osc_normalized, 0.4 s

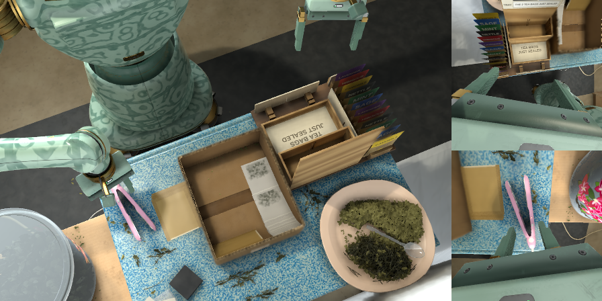R 530 -144 65, 21 3 -98, 24 -97 2, 48. L 438 396 256, 33 -17 -93, -33 -94 6, 110. Base. Camera 893 3 1147, -32 11 -94, 36 93 -2

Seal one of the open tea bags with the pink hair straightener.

[0.000, 0.000, 0.000, 0.000, 0.000, 0.000, 0.13, 0.068, -0.012, 0.074, 0.035, -0.097, -0.173, -1.00, 0.000, 0.000, 0.000]
